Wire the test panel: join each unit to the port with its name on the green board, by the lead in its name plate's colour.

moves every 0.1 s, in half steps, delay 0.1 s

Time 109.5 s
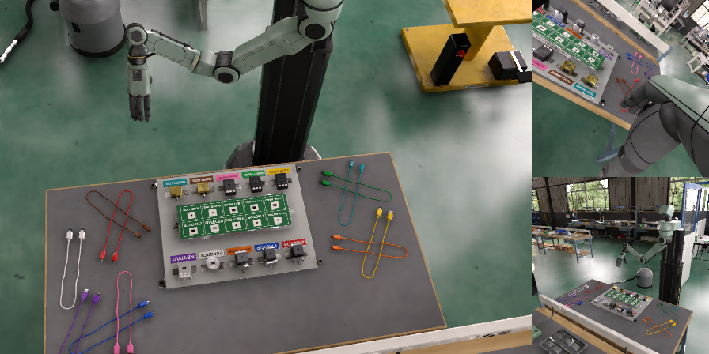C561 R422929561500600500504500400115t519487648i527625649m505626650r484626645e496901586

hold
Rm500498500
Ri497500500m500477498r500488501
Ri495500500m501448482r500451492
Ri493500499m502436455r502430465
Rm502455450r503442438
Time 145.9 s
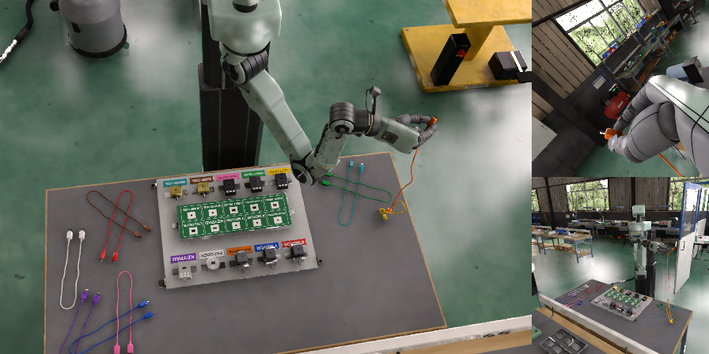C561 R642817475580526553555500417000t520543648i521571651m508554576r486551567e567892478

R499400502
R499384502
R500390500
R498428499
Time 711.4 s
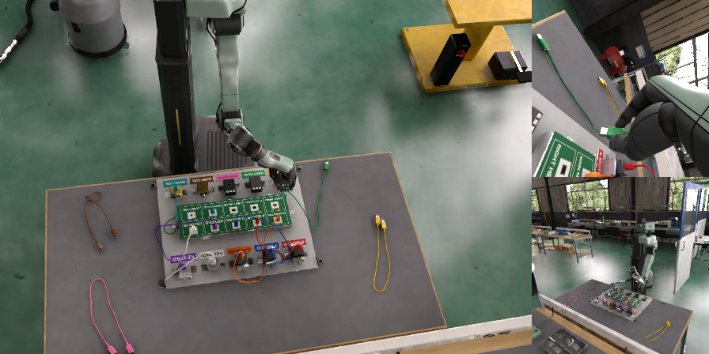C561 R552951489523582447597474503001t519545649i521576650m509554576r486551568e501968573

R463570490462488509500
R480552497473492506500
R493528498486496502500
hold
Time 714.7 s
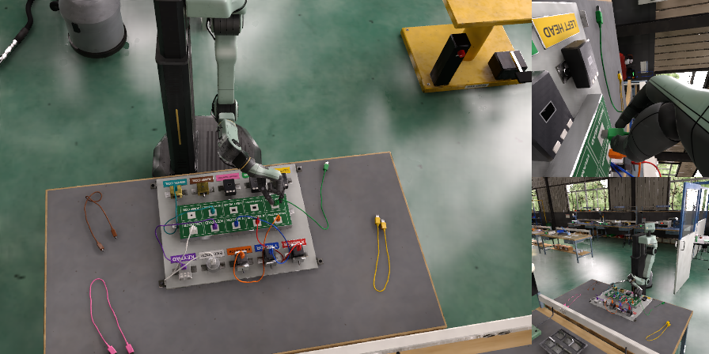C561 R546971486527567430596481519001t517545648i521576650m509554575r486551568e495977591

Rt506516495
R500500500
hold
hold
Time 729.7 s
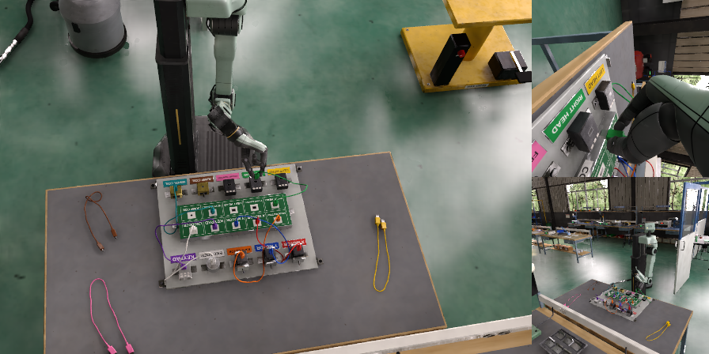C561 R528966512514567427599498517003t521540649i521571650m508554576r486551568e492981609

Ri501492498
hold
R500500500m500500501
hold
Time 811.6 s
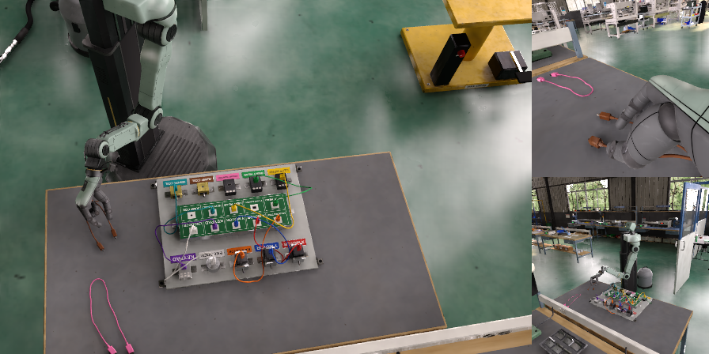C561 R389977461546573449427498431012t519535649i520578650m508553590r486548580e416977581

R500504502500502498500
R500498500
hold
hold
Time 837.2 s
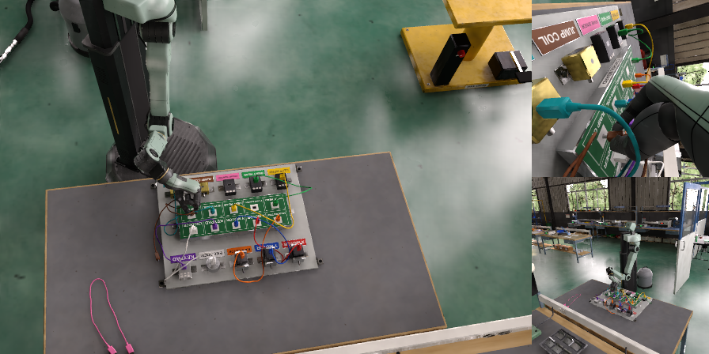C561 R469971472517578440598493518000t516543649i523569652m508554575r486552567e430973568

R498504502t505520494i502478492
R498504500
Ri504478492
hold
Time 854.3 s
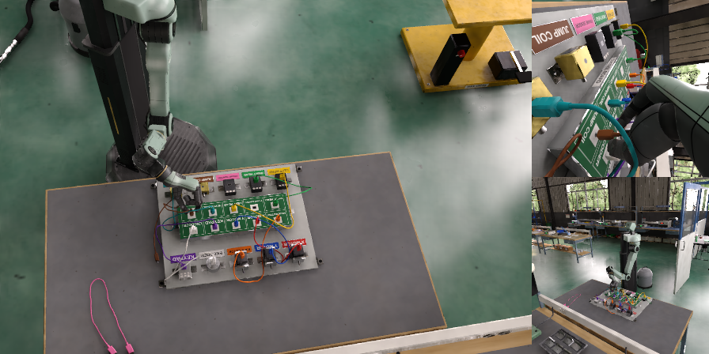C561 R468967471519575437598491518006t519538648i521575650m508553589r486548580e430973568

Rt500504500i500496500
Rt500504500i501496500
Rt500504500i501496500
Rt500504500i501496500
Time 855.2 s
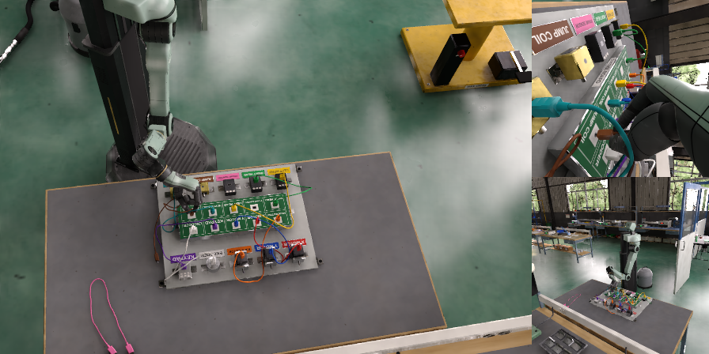C561 R468967471519575437598491518000t519545649i522569650m508553588r486549579e430973568

Rt501507498i501493498
R500502500t501508498i501492497r500501499
R500504500t501509498i501491497
R498508498t502510497i502490496m500500501
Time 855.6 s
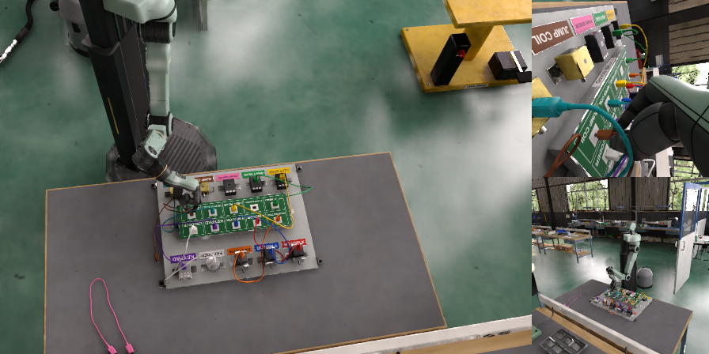C561 R468967471519575437598491518000t519546648i522567650m508553583r486549574e430973568

R498510498t502511496i502489496
R498514498t502511496i502488496
R498516498t502512496i502486495
R498518498
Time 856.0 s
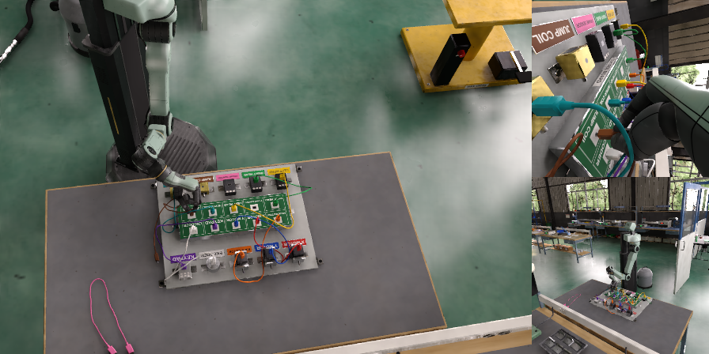C561 R468967471519575437598490518000t518547648i522568650m508553584r486549575e430973568

R495522497t503506499i502491498
R495524497t503504499i501493498r500500501
R495526497
hold
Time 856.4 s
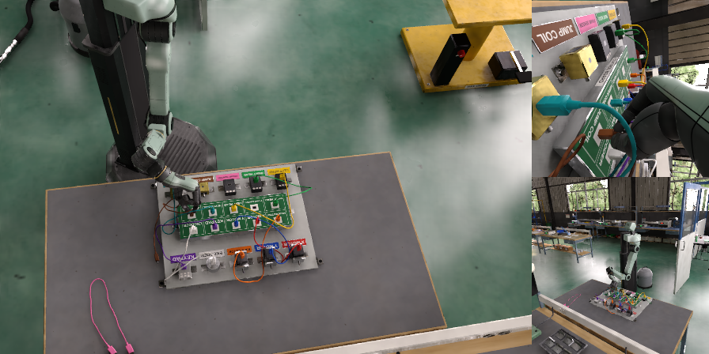C561 R468969472519575436598490518000t517547648i521569651m508553584r486549575e430974569

Rm500500501
hold
hold
R497510496m500500501r500500501
R497502496t502498500i500498499m500500502r500499502
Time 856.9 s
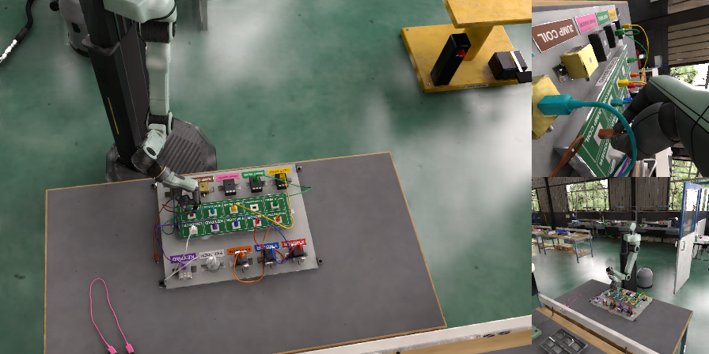C561 R468969472519575436598490518000t517547648i521569651m508553585r486549575e429974569

Rt502489501i499506500m500500503r500499503
R498504498t502485501i499511500m499500504r500499503
Rt501486501i499512500m499500502
Rt500493500m500500501
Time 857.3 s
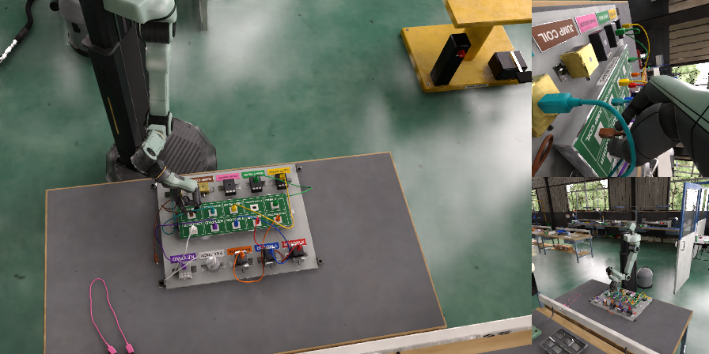C561 R467969471519575437598491518006t519538649i521575650m508553589r486548579e429973569

Ri500502500
hold
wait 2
R499494506i499500500
R498488514
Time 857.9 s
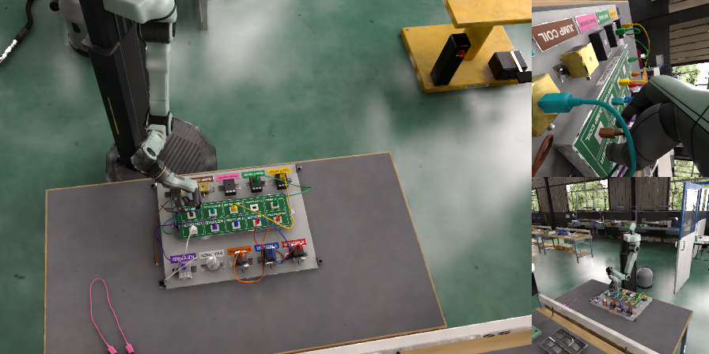C561 R467969471519575437598491518016t520531649i521581650m508553589r487548579e429973569

R496480527
R493472535
R491460536
R490450530
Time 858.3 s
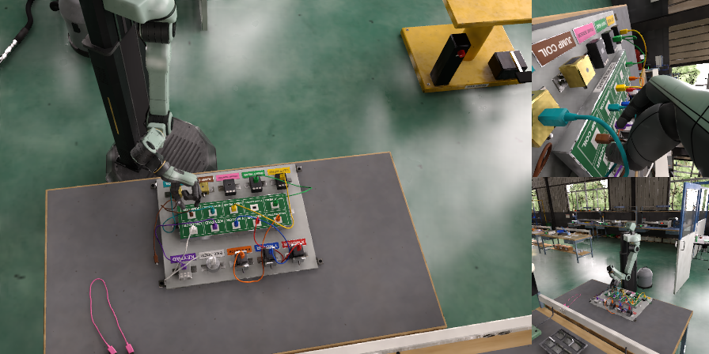C561 R466964477519575437598491518016t520531649i520581650m508553589r487548579e429974571

R491440521
R490432516
R490432514
R492438513
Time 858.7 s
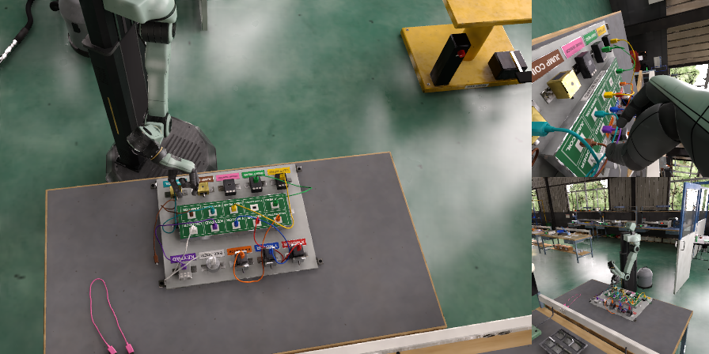C561 R464951482518575437598491518016t520531649i520581650m508553589r487548579e428972566

R493452509
R497470505
R498486502
hold
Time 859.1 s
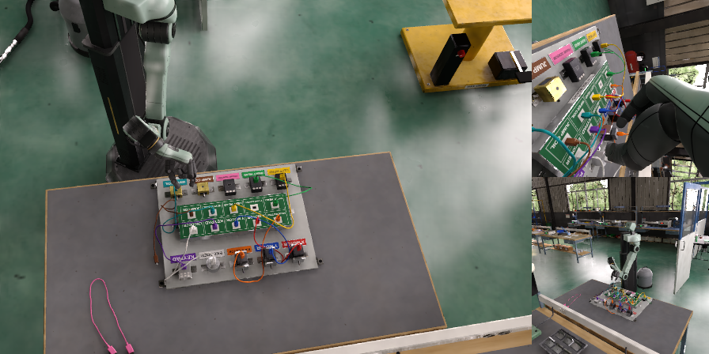C561 R462941484519575437598491518016t520531649i520581650m508553589r487548579e426968559

hold
hold
Rt500496501i500506501
Rt500482502i499521502
Rt500467501i499534500
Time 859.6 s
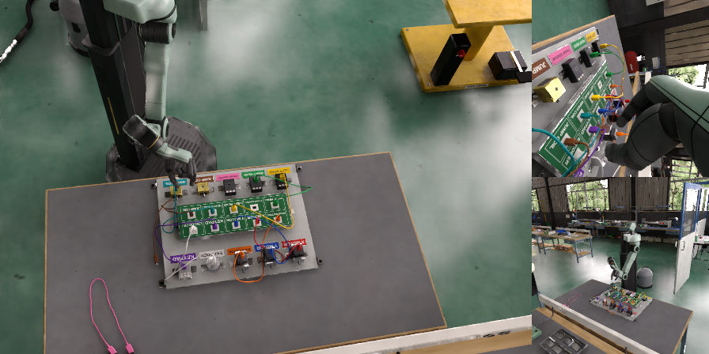C561 R462940484519575437598491518021t519529649i520585651m508553589r487548579e426968558

Rt500463498i500535497
Rt500474497
Rt500487497
hold
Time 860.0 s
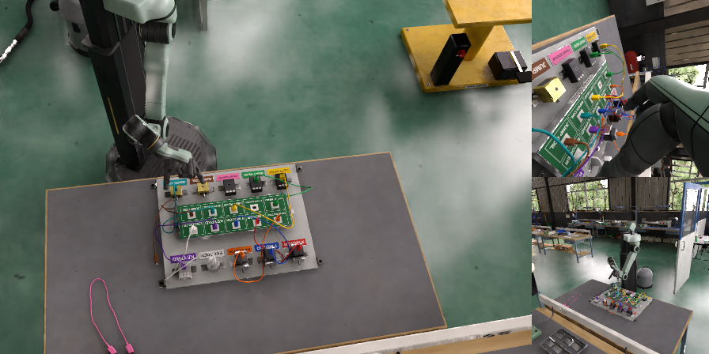C561 R462940484519575437598491518079t519489648i520623649m508553589r487548579e426968558

Ri500502499
hold
R495496495500502498500t500508501i500497501
R488490484501506496500t500512501i500495500
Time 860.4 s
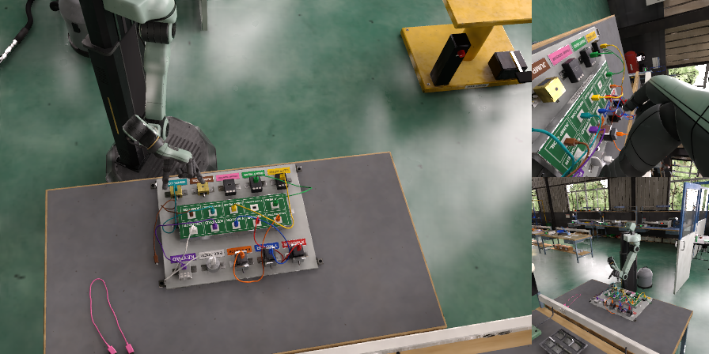C561 R462940484519575437598491518080t519487647i520621650m508553589r487548579e426968558

R473484467507516493500t500513501i500492500
R457480449512528486500t500511500i500491499
R445484435515536480500t500510500i500491500
R440490430517542477500t500509499i500490500
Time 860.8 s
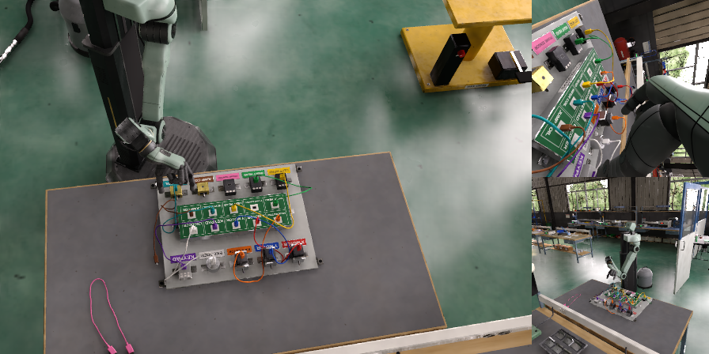C561 R455937475515578440598482501059t520504649i520610650m508553589r487548579e423965555

R437494426517546477500t500510493i499490495
R437498426517546477500t501512485i500489489
R437502426517546477500t502510484i502491485
R437508426517546477500t502506488i503491486
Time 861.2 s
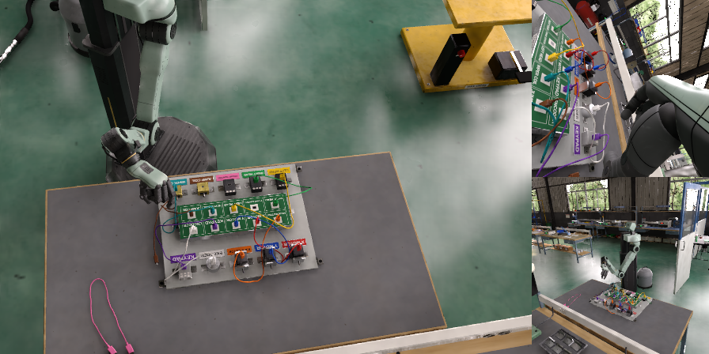C561 R441936459511584448588467465036t520519638i520595642m508553589r486548579e418961550

R437510426517546475500t501506494i502491492
R435514426517546475500t500508497i501491496
R437518428517546477500t500510499i501490499
R437522428517546477500i501495500
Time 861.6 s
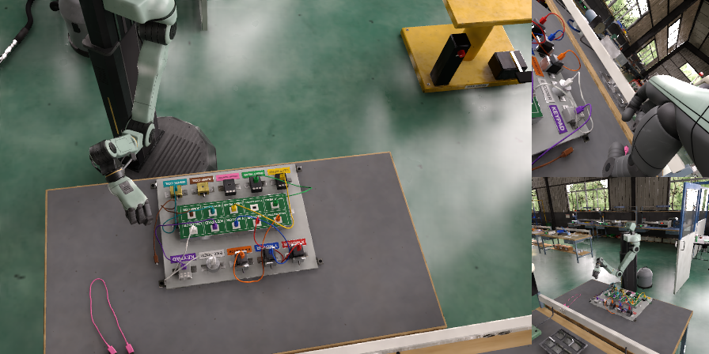C561 R426939443511590457563461433021t522527629i523584630m508553589r487548579e414957546

R437526428517548477500i501495500
R440530430517548477500t500505500i500495500
R442536431517546477500t500498499i500497499
R442542433517546477500t501508496i502488495m500500497r500501498
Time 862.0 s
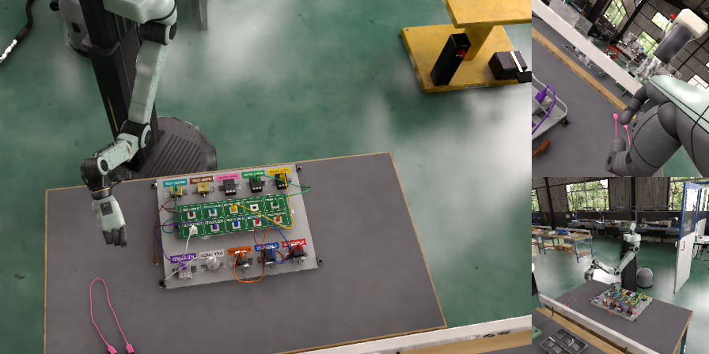C561 R415944429513593466533463413011t522534629i523577630m508553589r486548579e411952541

R445550437517546479500t500499500i500499500m499500500r500500501
R447558441517546479500t500502501m500500501r500500501
R454566448517548477500t500502500i500499501m500500501r500500501
R459574455517548477500t501512495i502488495m500500497r500500497
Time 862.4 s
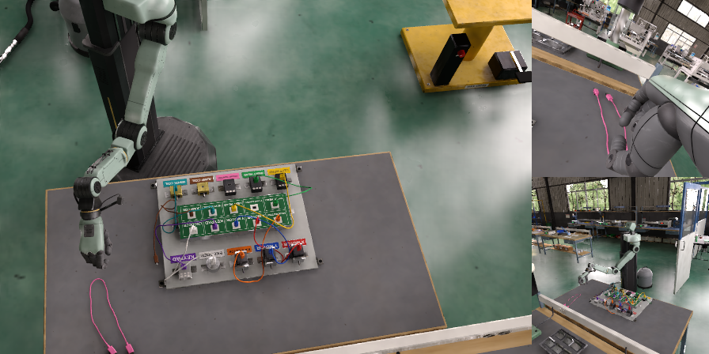C561 R401957414521595475490477403007t522537628i524574630m508553589r487548580e409944535

R469580464517546479500t500500501i500502501m500500501r500501500
R478582473515542480500t500497502r500500501
R486572484512536484500m500500502
R493552493509526491500
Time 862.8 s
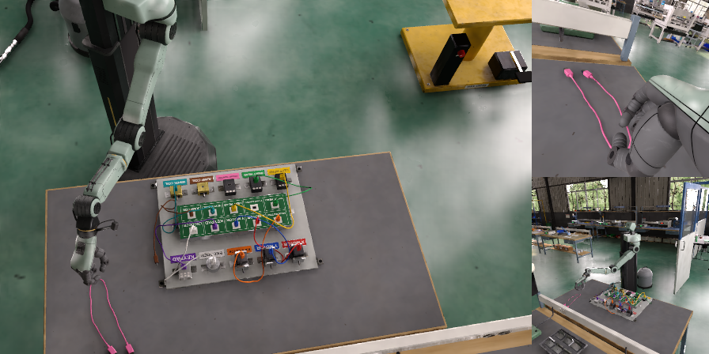C561 R395975407530593480456495410005t522539628i524574630m508553590r487549580e409938530

R497530496505516495500t500499500
hold
R502502500500502500500
R502500502
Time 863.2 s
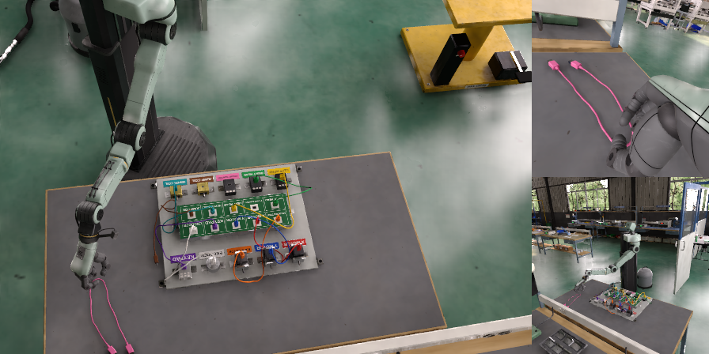C561 R394980406532593480447500415007t522538629i524575631m508553590r487548580e409936528

hold
hold
R500500500
R500502500500502500500
R505508495500512500500
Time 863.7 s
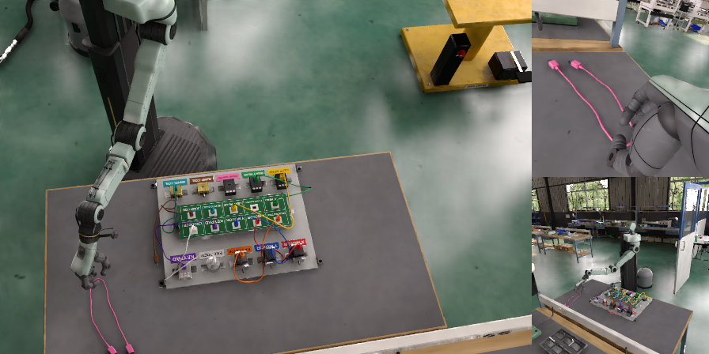C561 R394980406532593480447500415007t522537629i524575631m508553590r487548580e409936529

R509516493500524500500
R513522490500528500500
R511522490500530500500
R511520490500530500500
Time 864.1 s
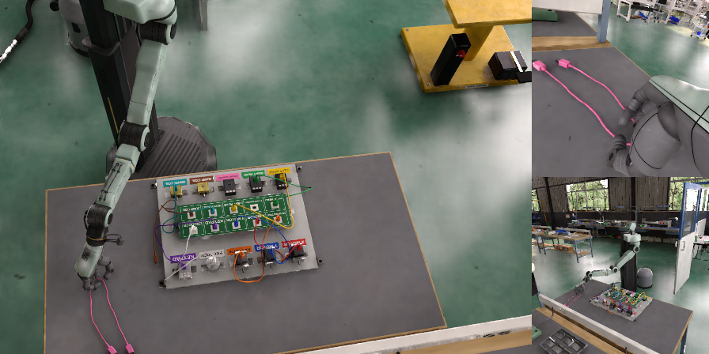C561 R396984404528593475433500426007t522538629i524575631m508553590r487548580e413937528

R509520491500528502500
R507518495500518502500
R504514499
R500510502
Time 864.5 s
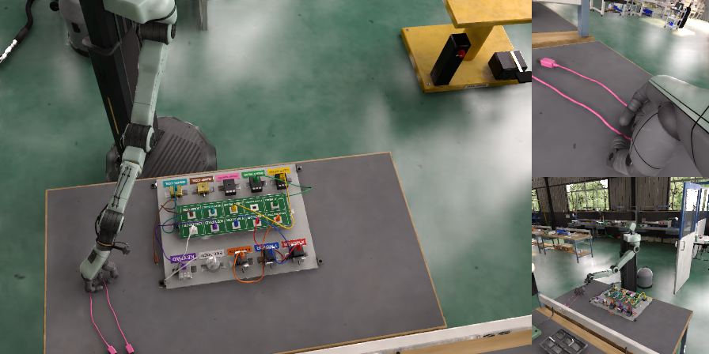C561 R397988402523593470422500438007t522538629i524575631m508553590r487548580e418936526

hold
hold
hold
Rt499503501i500496500
Rt499505500i500495500
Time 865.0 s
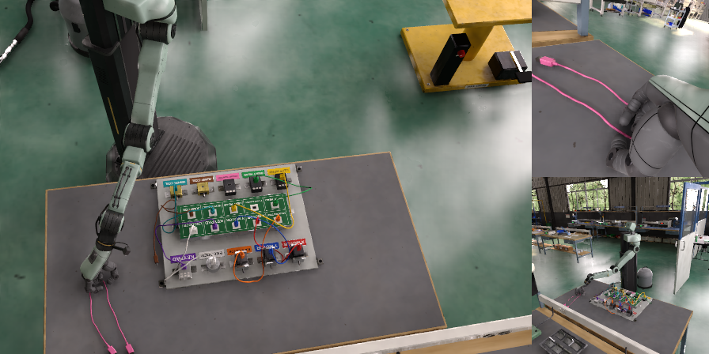C561 R397989402523593470422500438007t523538628i524575631m508553590r487548580e418936526

Ri500495500
Ri501495500
Ri501495500
Rt500502501i501495500
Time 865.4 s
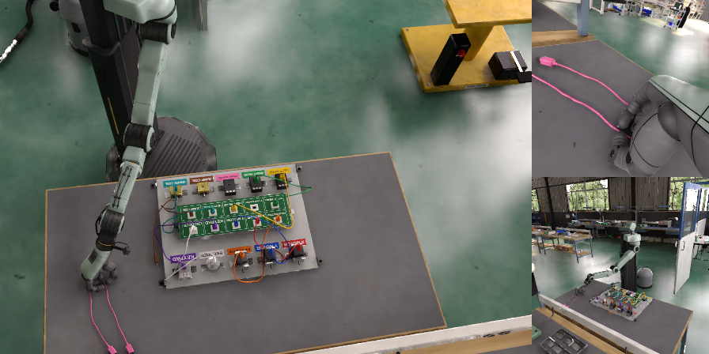C561 R397989402523593470422500438000t522542628i525568631m508552590r487548580e418936526

Rt500503501i500495500
Rt500504501i500495500
Rt500504500i501495499
Rt500504500i501496499
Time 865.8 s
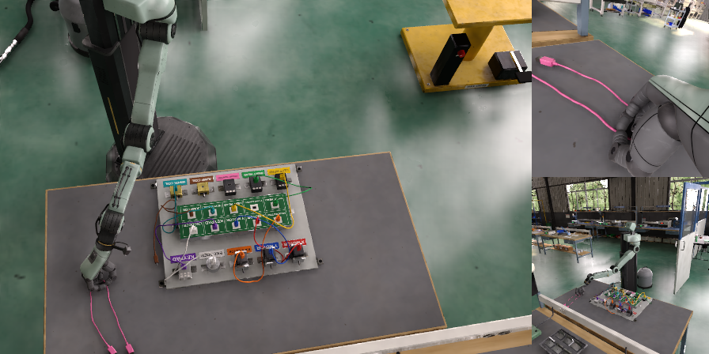C561 R397989402523593470422500438000t523546629i525563631m508552590r487548580e418936526

R500504500t499504500
Rt499500500i500499499
Rt499502498i500496497m500500499r500500499
Rt500504498i501495497m500499496r500500496
Ri501495497
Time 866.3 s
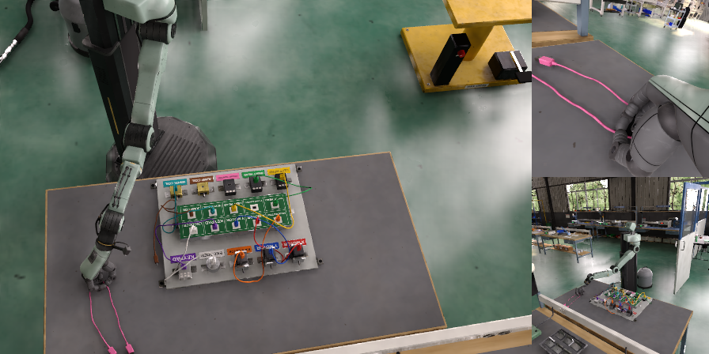C561 R397989402523593470422500438000t523546629i525562631m508553589r487548580e418936526

R500502500m500500496r500500496
R500496500m500500496r500500497
R500488500m500500496r500500497
R500480500t500503498m500500496r500501497
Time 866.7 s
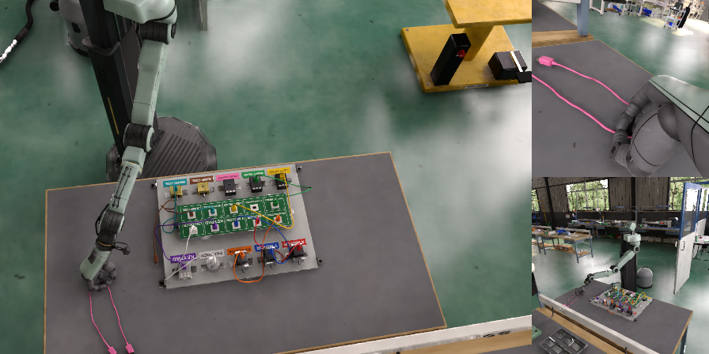C561 R397988402523593471422500438000t523546629i525562631m508552584r487549574e418936526

R500474500t500502499i501496498m500501497
R500468500m500501499r500501499
R500466500m500500501
R502480500r500500501
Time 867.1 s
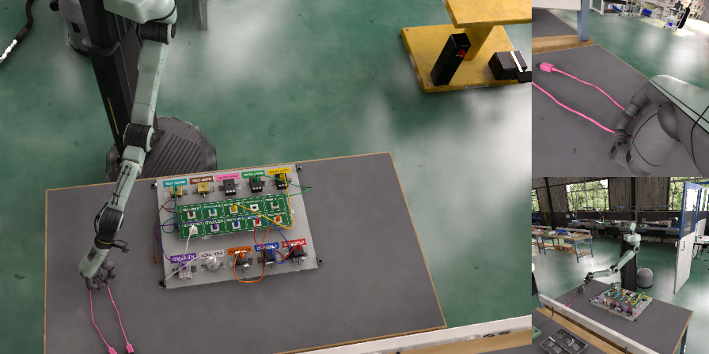C561 R397983402523593470422500438000t523546629i526562631m508553580r487550572e418935526

R502494500
Rm500500501
hold
R499500504
R496500517
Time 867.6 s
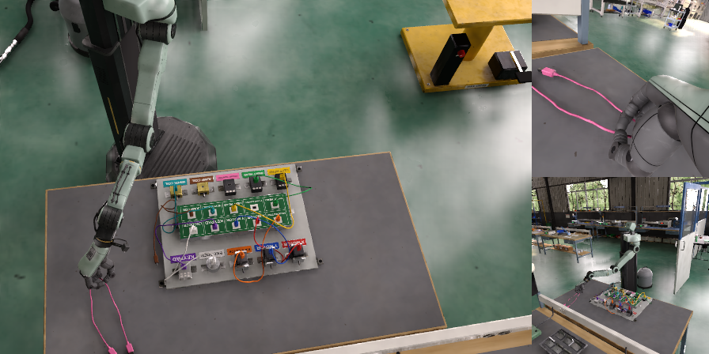C561 R397980402523593471422500438000t523546629i526562631m508552582r487550573e418935526

R492502531
R487502550
R481502569
R479504582
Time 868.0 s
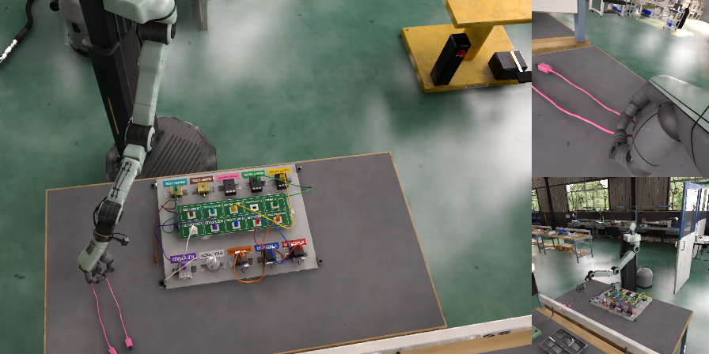C561 R396981409523593470422500438000t523546629i526562631m508552582r487550573e418943532

R478506586t499503498i500496497
R478506588m500500499r500500499
R478506590t500504498m500501498r500501498
R478506588i501495497m500501497
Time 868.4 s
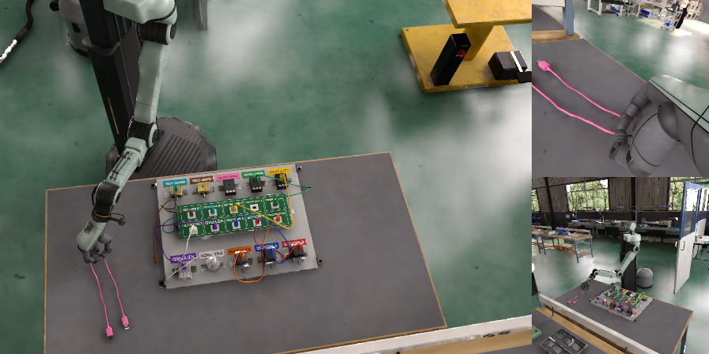C561 R391982428523593470421499438000t523546629i525562631m508552582r487550572e416958547

R476508588r500501498
R478508588m500500498
R478508588
R478508588
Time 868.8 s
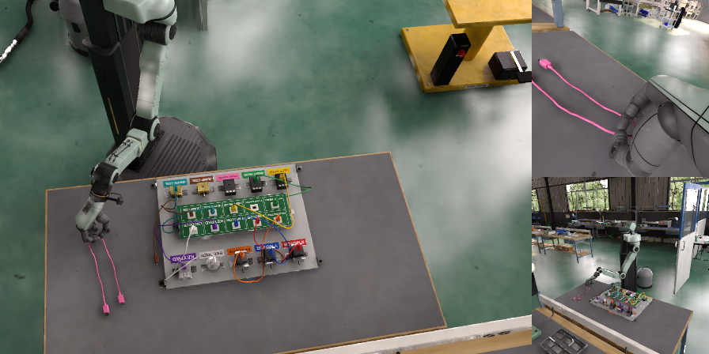C561 R386983447523593470421499438000t523546629i525562631m508553579r486551570e416968561

R478508588
R476510588
R478510588
R479508584
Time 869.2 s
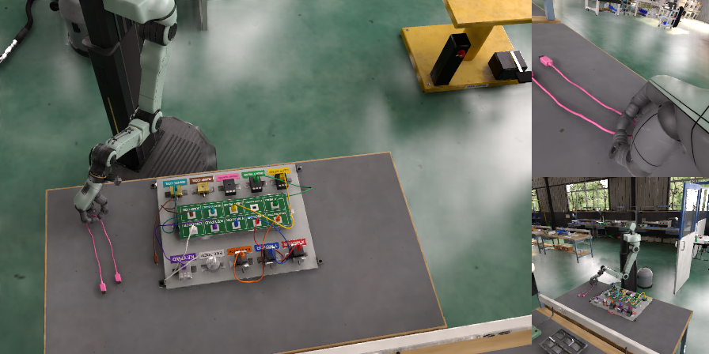C561 R381985467523593470422499438000t523546629i525562631m508553578r486551570e417975576

R480508575
R484508559
R491504538
R496502517i501496497
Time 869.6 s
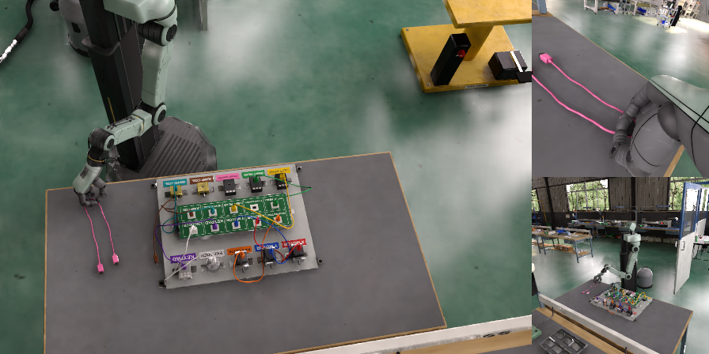C561 R377986484523593470422499438000t523546629i525562631m508553578r486551570e419979588

R499502504t500503499i501497498m500500501r500500501
Rm500500502r500499502
Rm500500503
Rr500499502
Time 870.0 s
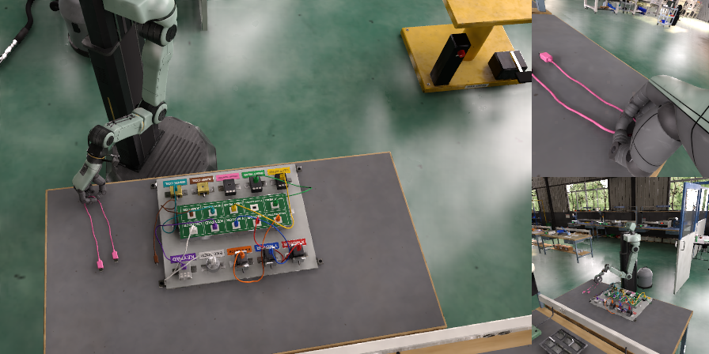C561 R377987486523593470422500438000t523546629i526562631m508553579r487550571e419980590

Rt499498500i499502499m500499503r500499503
Rt499491501i498512500m500499506r500499505
Rt499486501i497518500m500500507r500499507
Rt500488501i498515500m500500506
Rt500493500
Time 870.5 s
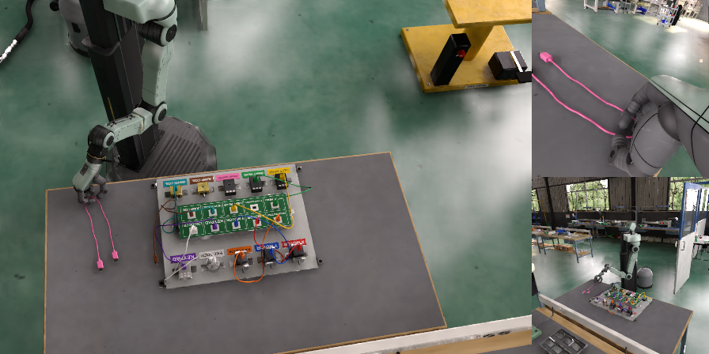C561 R377987486523593471422500438001t522541629i524569631m508552585r487549576e419980590

Rt500498499
hold
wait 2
R500494500
R500470500
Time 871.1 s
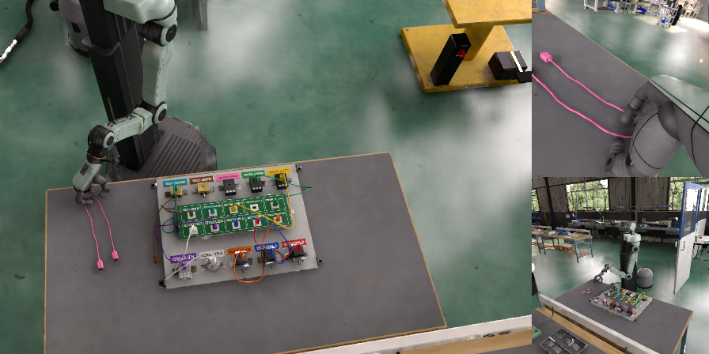C561 R377987486523593471422500438015t522532629i523581631m508552589r487548580e419980590

R500446500
R500434500
R500432500
R500432500
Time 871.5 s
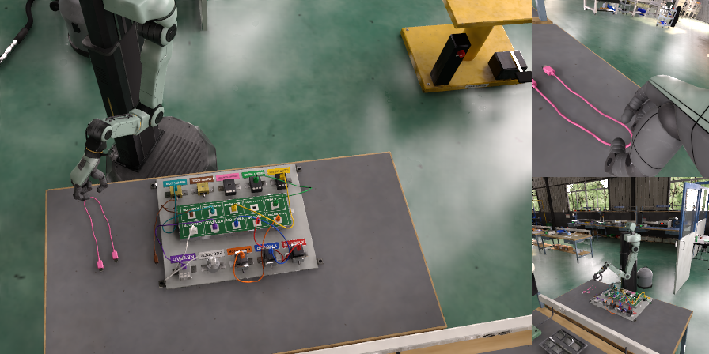C561 R377975486523593470422500438015t522532629i523581631m508552589r487548580e416978585

R500438500
R500462500
hold
hold
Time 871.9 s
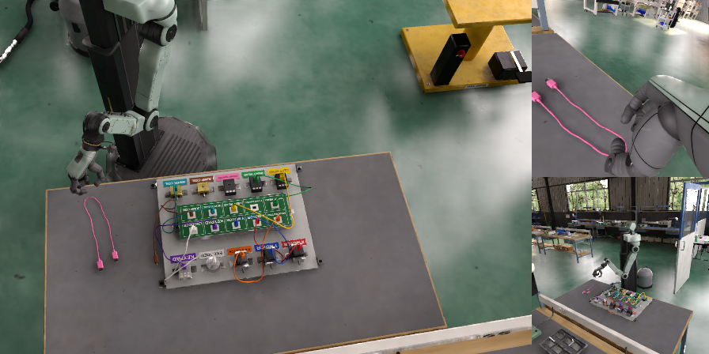C561 R377964486523593471422500438015t522532629i523581631m508552589r487548580e412975577

hold
Rt501499501i500502502
Rt501492510i498511512
Rt501477519i497527519
Rt500466517i497534514
Rt500465507i499527504
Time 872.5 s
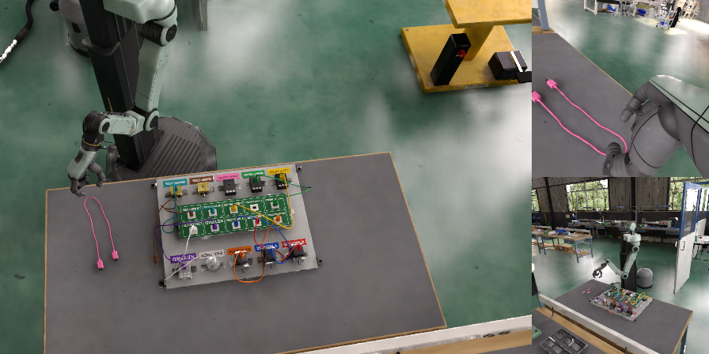C561 R376964486523593471422500438025t523527636i521589640m508552589r487548580e412975577

Rt497478500i500516498
Rt497490499
hold
Ri500501500
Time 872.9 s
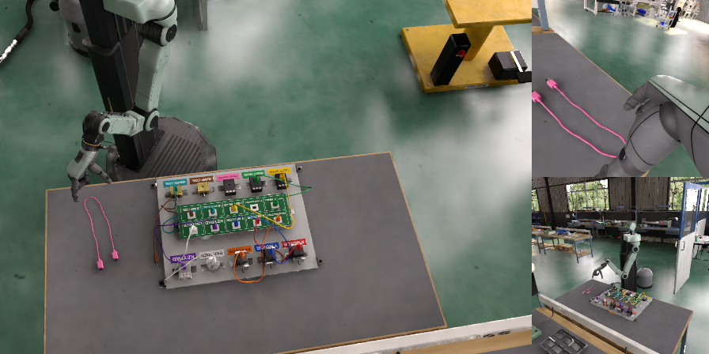C561 R377964486523593471422500438080t521489648i519623648m508552589r487548580e412975577

hold
hold
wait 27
R499482496498502498500t500506501i500492502
R503460490498504498500t500509501i500489502
